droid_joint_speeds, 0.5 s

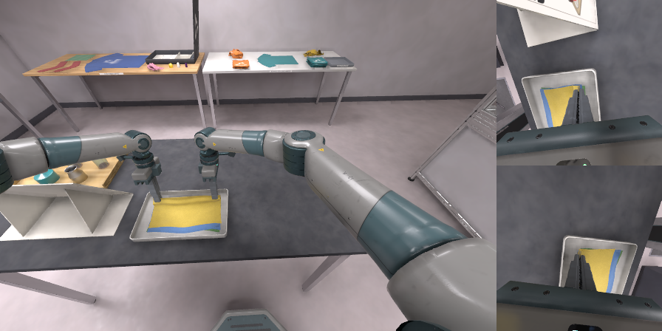R joints 77 -6 -98 56 -85 84 -29, 597 117 38, -25 0 -97, -97 0 25, 2. L joints 85 45 -110 83 -82 77 -55, 594 355 37, -25 -1 -97, 97 0 -25, 2. Torso joints 806. Base. Camera 138 -1 683, 70 -4 -72, -5 -100 0

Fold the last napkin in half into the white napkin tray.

[-0.01, -0.02, 0.00, -0.07, 0.01, 0.01, -0.05, 0.97, -0.01, -0.02, 0.00, -0.03, 0.00, 0.00, -0.01, 0.97, 0.000, 0.000, 0.000, 0.000]
